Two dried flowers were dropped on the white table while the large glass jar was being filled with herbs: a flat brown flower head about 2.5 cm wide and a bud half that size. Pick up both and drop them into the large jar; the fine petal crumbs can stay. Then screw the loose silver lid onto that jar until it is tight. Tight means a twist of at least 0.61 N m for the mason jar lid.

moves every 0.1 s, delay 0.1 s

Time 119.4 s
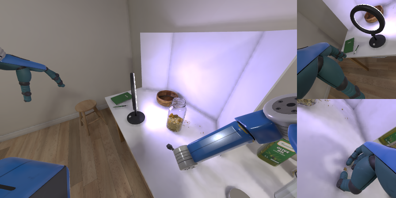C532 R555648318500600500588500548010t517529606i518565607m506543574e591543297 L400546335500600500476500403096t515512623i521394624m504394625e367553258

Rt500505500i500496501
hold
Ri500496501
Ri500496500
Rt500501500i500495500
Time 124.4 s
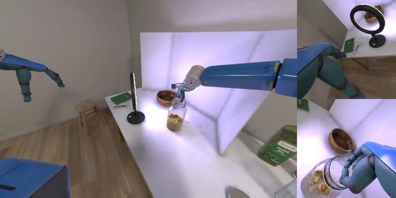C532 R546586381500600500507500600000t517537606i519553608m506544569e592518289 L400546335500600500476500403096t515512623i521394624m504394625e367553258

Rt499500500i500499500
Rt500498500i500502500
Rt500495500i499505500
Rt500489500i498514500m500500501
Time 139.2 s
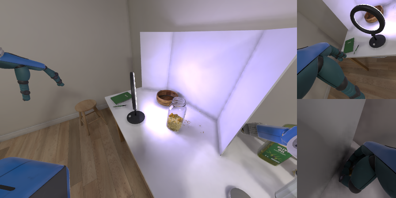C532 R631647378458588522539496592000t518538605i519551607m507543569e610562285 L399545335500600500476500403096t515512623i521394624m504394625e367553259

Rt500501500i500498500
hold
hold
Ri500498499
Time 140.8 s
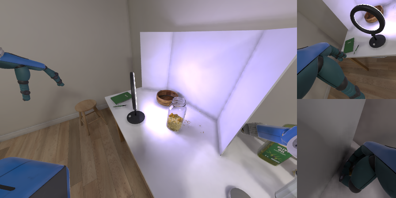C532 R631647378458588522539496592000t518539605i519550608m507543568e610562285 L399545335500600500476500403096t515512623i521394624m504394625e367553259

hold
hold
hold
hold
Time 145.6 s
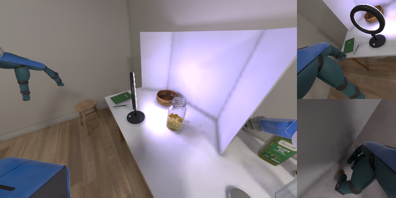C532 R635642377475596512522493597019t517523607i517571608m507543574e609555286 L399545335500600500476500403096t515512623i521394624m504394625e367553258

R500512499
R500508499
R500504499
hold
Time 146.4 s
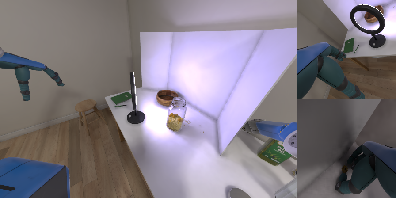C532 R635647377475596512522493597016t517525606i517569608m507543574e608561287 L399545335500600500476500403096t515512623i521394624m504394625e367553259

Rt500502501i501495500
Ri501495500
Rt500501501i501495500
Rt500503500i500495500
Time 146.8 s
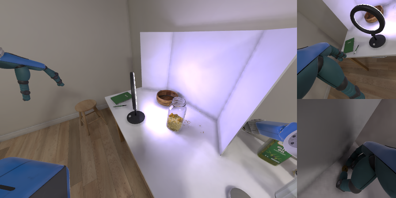C532 R635647377475596513522493597010t518528606i518562608m507543574e608561287 L399545335500600500476500403096t515512623i521394624m504394625e367553259

Rt500504500i500495500
Rt500504500i500498500
Rt499501500i500499499m500500499
Rt500501499i501498498m500500497
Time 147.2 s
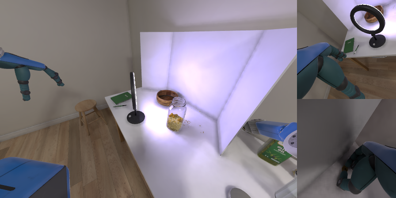C532 R635647377475596513522493597006t518530606i518560608m507543574e608561287 L399545335500600500476500403096t515512623i521394624m504394625e367553259

hold
Rt500502499i501497499m500500497
Rm500500497
hold
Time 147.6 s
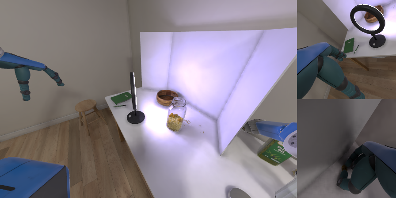C532 R635647377475596513522493597005t518531606i519559607m507543571e608561286 L399545335500600500476500403096t515512623i521394624m504394625e367553259

hold
hold
hold
R500499498
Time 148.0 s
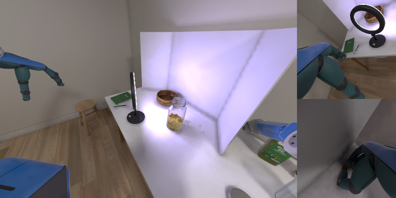C532 R635647377475596513522493597005t518531606i519559607m507543569e608561286 L399545335500600500476500403096t515512623i521394624m504394625e367553259

R500495498
R500490499
R501484499
R500479498t500501500i500499500m500501499
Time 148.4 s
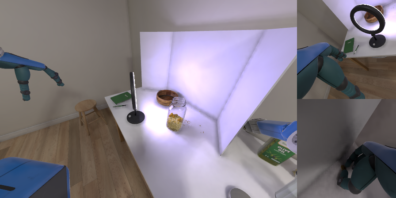C532 R635645377475596512522493597003t518532605i519557607m507543569e609559286 L399545335500600500476500403096t515512623i521394624m504394625e367553258

R500476497
R499474495t500504501i500497501m499500505
R498473492i500496501e508473492
R496476487t500504501i500496501m500500505
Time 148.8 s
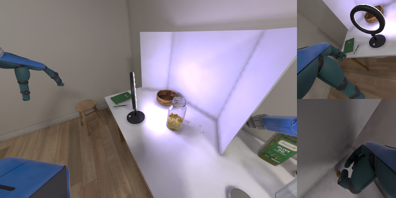C532 R634636376475596513522493597000t518534606i519555607m506543571e610550285 L399545335500600500476500403096t515512623i521394624m504394625e367553258

R493481483t499503500i500496500
R492487484t499503500
R495492490t500503500
Rt500504500
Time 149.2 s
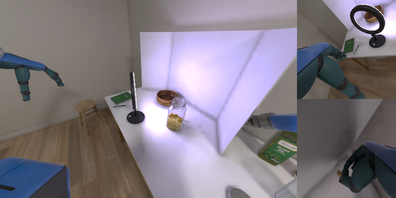C532 R632630371475596513522493597000t517538606i519551608m507544574e614539279 L399545335500600500476500403096t515512623i521394624m504394625e367553258

Rt500505500
Rt500501499i500498499
Rt501502498i501497498m500500498
Rm500500497
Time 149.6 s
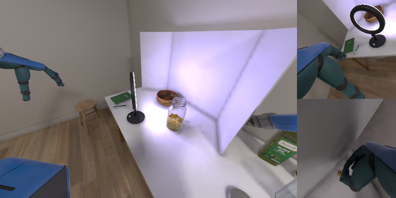C532 R632630370475596512522493597000t517540607i519552608m507544574e614538278 L399545335500600500476500403096t515512623i521394624m504394625e367553258

Rm500500497
Rt500502499m500500497
Rm500500497
hold
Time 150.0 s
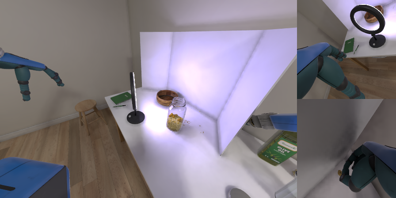C532 R632630370475596512522493597000t518540606i520551608m507544570e614538279 L399545335500600500476500403096t515512623i521394624m504394625e367553258

hold
hold
hold
Rt500501499i500498499
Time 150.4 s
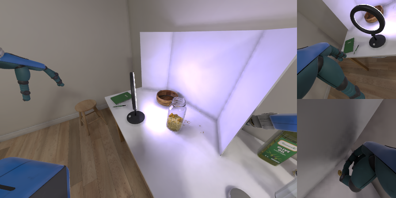C532 R632630370475596512522493597000t518540606i520551608m507544569e614538279 L399545335500600500476500403096t515512623i521394624m504394625e367553258

hold
hold
hold
hold
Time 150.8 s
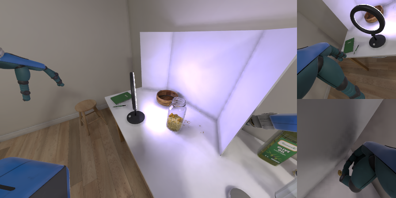C532 R632630370475596512522493597000t517539606i519551608m507544569e614538279 L399545335500600500476500403096t515512623i521394624m504394625e367553258

hold
Ri500499499
hold
hold
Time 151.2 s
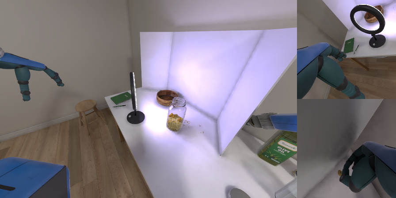C532 R632630370475596512522493597000t517539606i519551607m507544569e614538279 L399545335500600500476500403096t515512623i521394624m504394625e367553258

hold
hold
hold
hold
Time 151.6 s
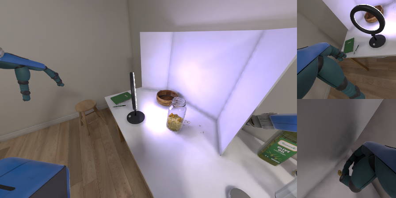C532 R632630370475596512522493597000t517539606i519551607m507544569e614538279 L399545335500600500476500403096t515512623i521394624m504394625e367553258

hold
hold
hold
hold
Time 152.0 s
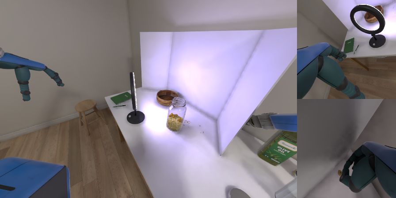C532 R632630370475596512522493597000t517539606i519551607m507544569e614538279 L399545335500600500476500403096t515512623i521394624m504394625e367553258

hold
hold
hold
hold
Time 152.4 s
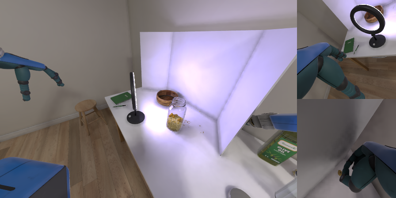C532 R632630370475596512522493597000t517539606i519551607m507544569e614538279 L399545335500600500476500403096t515512623i521394624m504394625e367553258

hold
hold
R501502501500501502500
R502506505499503503500t500497501i500504500m500500501
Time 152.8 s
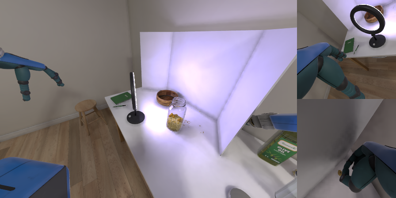C532 R632630370475596512522493597000t517539606i519551607m507544569e614538279 L399545335500600500476500403096t515512623i521394624m504394625e367553258

R502509508498504505500t500490501i499513501m500500502
R503510509498504506500t499486501i497518501
R504513509497505507500t500489499i498515500m500500502
R504514509497505507500t500492500m500500504
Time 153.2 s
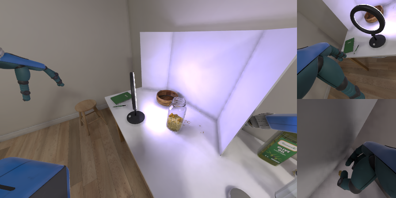C532 R632634373468594511527498596011t517529607i517566608m507544570e612543282 L399545335500600500476500403096t515512623i521394624m504394625e367553258

R502516508498504505500t500496500
R502518506499503503500t500498500i500501500
R501518503i500499500
R501516501i500499500
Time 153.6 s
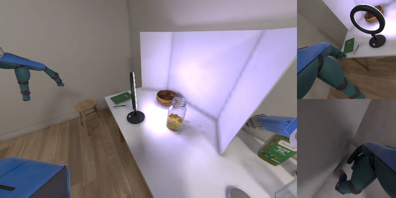C532 R633641377463592510532503595018t517524606i517571608m507544574e608555286 L399545335500600500476500403096t515512623i521394624m504394625e367553258

R500514499
R500512499
R500509499
R500506499
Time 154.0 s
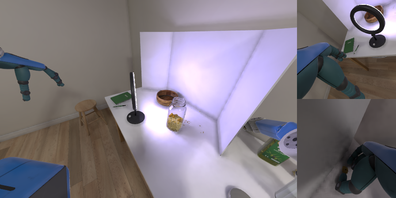C532 R633646377463592510532503595018t517524606i517570608m507544574e607562287 L399545335500600500476500403096t515512623i521394624m504394625e367553258

hold
hold
Ri500501501
Rt500505500i500496501
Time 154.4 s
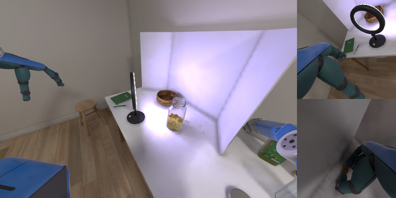C532 R633647377463592511533502595018t517524606i517569607m507544574e607565287 L399545335500600500476500403096t515512623i521394624m504394625e367553258

hold
Ri500496500
Rt500502500i500495500
Rt500502500
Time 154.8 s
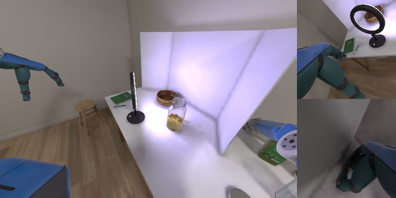C532 R633647377463592511533502595011t517528606i517565607m507544574e607565287 L399545335500600500476500403096t515512623i521394624m504394625e367553258

Rt500497500i501496500
Ri501496500
Ri501496501
Ri500496501
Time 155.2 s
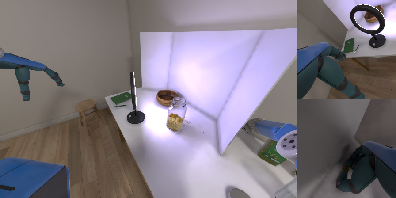C532 R633647377463592511533502595010t517527606i519560607m507544574e607565287 L399545335500600500476500403096t515512623i521394624m504394625e367553258

Ri500496501
Ri500496500
Ri500496500
Ri501496500
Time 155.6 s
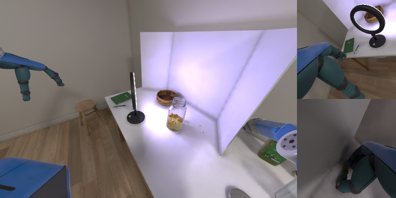C532 R633647377463592511533502595008t517526606i519555607m507544574e607565287 L399545335500600500476500403096t515512623i521394624m504394625e367553258

Rt500501500i500500501
Rt500503499i500499499m500500498
Rm500500497
Rt500503500i500498499m500500497
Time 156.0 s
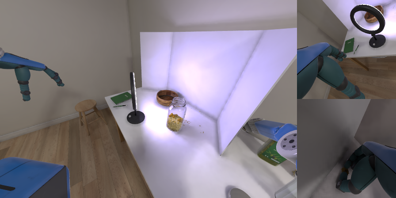C532 R633647377463592511533502595006t518527606i519553607m507544573e607565287 L399545335500600500476500403096t515512623i521394624m504394625e367553258

Rm500500497
Rm500500497
Rm500500497
hold
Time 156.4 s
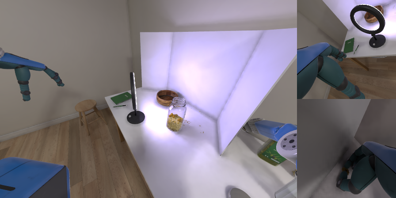C532 R633647377463592510533502595005t518529606i519554607m507544569e607565287 L399545335500600500476500403096t515512623i521394624m504394625e367553258

Rm500500497
hold
hold
hold
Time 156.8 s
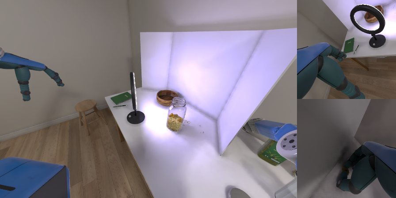C532 R633647377463592510533502595005t518529606i519554607m507544566e607565287 L399545335500600500476500403096t515512623i521394624m504394625e367553258

hold
hold
hold
hold
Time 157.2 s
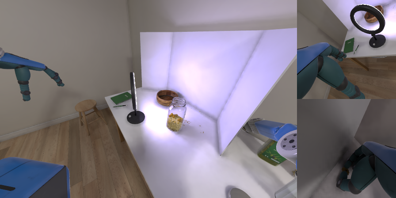C532 R633647377463592510533502595005t518529606i519554607m507544566e607565287 L399545335500600500476500403096t515512623i521394624m504394625e367553258

hold
hold
hold
hold
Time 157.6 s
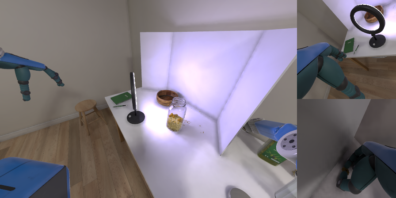C532 R633647377463592510533502595005t518529606i519554607m507544566e607565287 L399545335500600500476500403096t515512623i521394624m504394625e367553258

hold
hold
hold
hold
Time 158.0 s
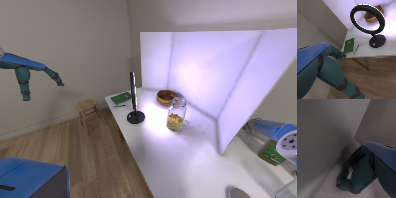C532 R633647377463592510533502595005t518529606i519554607m507544566e607565287 L399545335500600500476500403096t515512623i521394624m504394625e367553258

hold
hold
hold
hold
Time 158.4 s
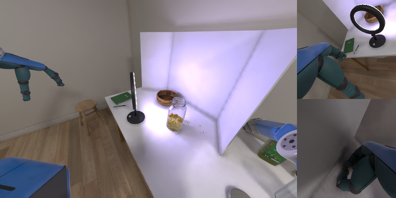C532 R633647377463592510533502595005t518529606i519554607m507544566e607565287 L399545335500600500476500403096t515512623i521394624m504394625e367553258

hold
hold
hold
hold
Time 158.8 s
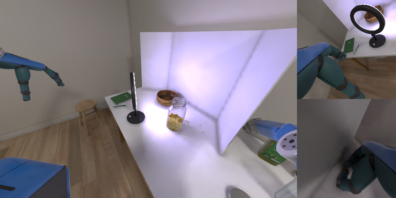C532 R633647377463592510533502595005t518529606i519554607m507544566e607565287 L399545335500600500476500403096t515512623i521394624m504394625e367553258

hold
hold
hold
hold
hold
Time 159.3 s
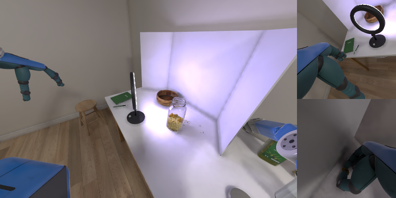C532 R633647377463592510533502595005t518529606i519554607m507544566e607565287 L399545335500600500476500403096t515512623i521394624m504394625e367553258

hold
hold
hold
hold
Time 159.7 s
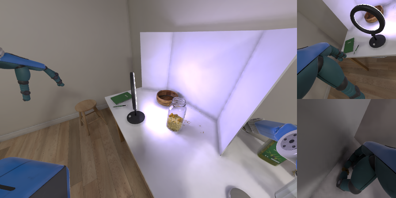C532 R633647377463592510533502595005t518529606i519554607m507544566e607565287 L399545335500600500476500403096t515512623i521394624m504394625e367553258

R500499498
R500495498
R500490499
R501485499t499500499i500498499m500500501
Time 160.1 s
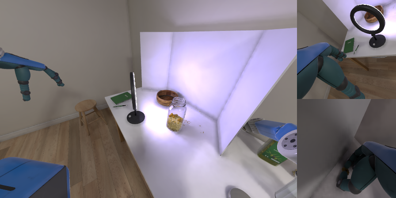C532 R633647377463592510532503595005t518529606i519554607m507544566e607563287 L399545335500600500476500403096t515512623i521394624m504394625e367553258

R501481499
R500478498
R499474496m500500501
R497473492
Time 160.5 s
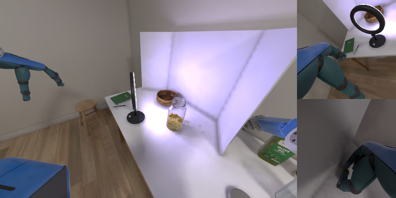C532 R633641377463592510532502595005t517528606i519554607m507544567e608557287 L399545335500600500476500403096t515512623i521394624m504394625e367553258

R495475487
R493479483
R492484482
R493489484
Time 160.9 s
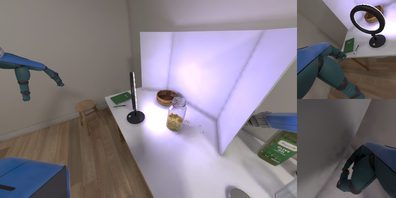C532 R632632373463592511533502594005t517528606i519554607m507544567e611543283 L399545335500600500476500403096t515512623i521394624m504394625e367553258

R495493489
hold
hold
hold
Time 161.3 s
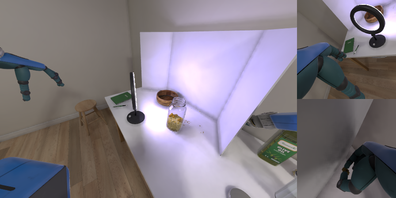C532 R629629369463592510533502595005t517528606i519554607m507544567e614537279 L399545335500600500476500403096t515512623i521394624m504394625e367553258

hold
hold
R501498499
R504493499502502500500
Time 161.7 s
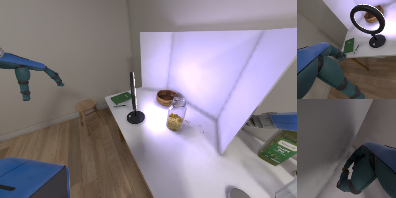C532 R629629369463592510532502595005t517528606i519554607m507544567e613537279 L399545335500600500476500403096t515512623i521394624m504394625e367553258

R507487499505504500500
R510479498507507499500
R512473497509509499500
R514465495510511498500
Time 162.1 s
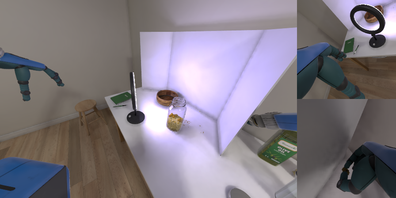C532 R632625369464592517537498593005t517528606i519554607m507544567e616535276 L399545335500600500476500403096t515512623i521394624m504394625e367553258

R516459492511513498500
R514453487510515498500
R512451481509516499500
R507449475507515500500e510475454
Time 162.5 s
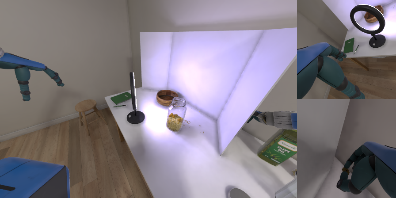C532 R638610367471589535552484584005t517528606i519554607m507544567e622527263 L399545335500600500476500403096t515512623i521394624m504394625e367553258

R502450469504514500500e508478451
R494455463500511501500e507482448
R487460460498508502500e507491446
R481465458496504504500e508502445
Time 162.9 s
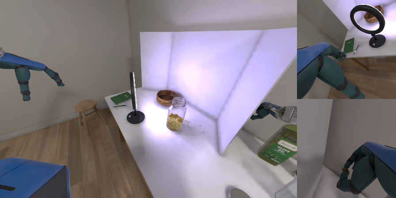C532 R639591357479587545567479571005t517528606i519554607m507544567e626519243 L399545335500600500476500403096t515512623i521394624m504394625e367553258

R476470457495500505500e509514444
R472475456494496506500t500502500i500497499e508522448
R470478457494493505500e505524453
R468480457494491504500m500500499
